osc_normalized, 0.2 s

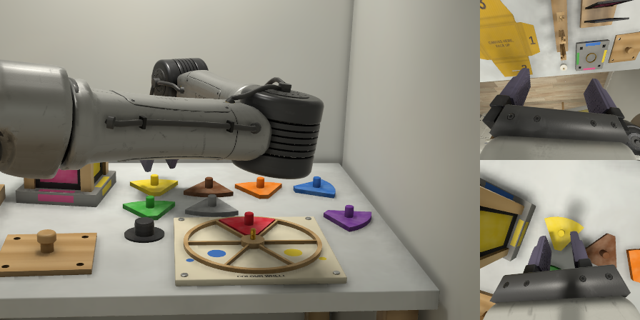R 524 -562 63, 50 9 -86, 17 -99 0, 36. L 443 -68 288, 1 -2 -100, -52 -85 1, 94. Camera -666 -247 420, 89 -35 -28, -36 -93 3

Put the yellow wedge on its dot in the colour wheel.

[0.045, 0.000, -0.050, 0.000, 0.000, 0.015, 0.24, 0.000, 0.000, 0.000, 0.000, 0.000, 0.000, -1.00]
